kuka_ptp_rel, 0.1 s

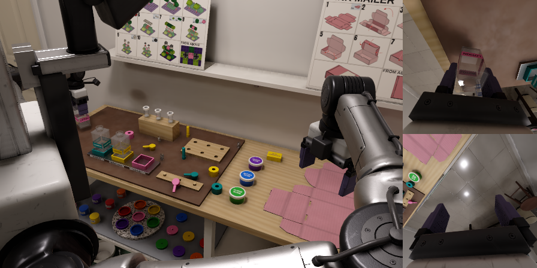R joints 108 36 -94 89 105 -97 54, 560 -187 327, 0 0 -100, 0 -100 0, 94. L joints 81 99 -95 63 97 -78 -26, 248 827 116, 0 1 -100, 20 -98 -1, 50. Torso joints 342. Base. Camera 70 -513 728, 44 74 -51, 87 -50 1

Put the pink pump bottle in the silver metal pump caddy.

R: PTP_REL {A1 0.10, A2 -0.02, A3 0.04, A4 -0.09, A5 0.07, A6 -0.12, A7 -0.05}
L: PTP_REL {A1 3.34, A2 0.44, A3 0.95, A4 4.01, A5 -2.49, A6 -3.99, A7 5.41}
L: GRIP(45.9)
SET_torso({t1 -1.2})
